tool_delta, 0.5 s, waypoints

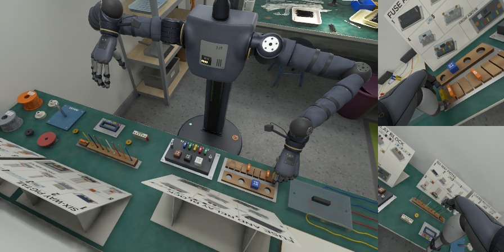R -287 470 614, 0 100 0, -37 0 -93, 96, tips 15 -12 123, 21 106 124, 4 106 125, -13 107 122, -28 104 102. L 333 755 334, 0 100 0, 37 0 93, 12, tips 15 -27 124, 15 -66 125, 7 -43 71, -10 -40 63, -21 -39 57. Base. Camera 796, -1 79 62, 100 2 0

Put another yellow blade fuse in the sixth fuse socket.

R500500500500500500500 L506500425500500500488t501484496i502515495m500500495r500499495l500499496 B500500500
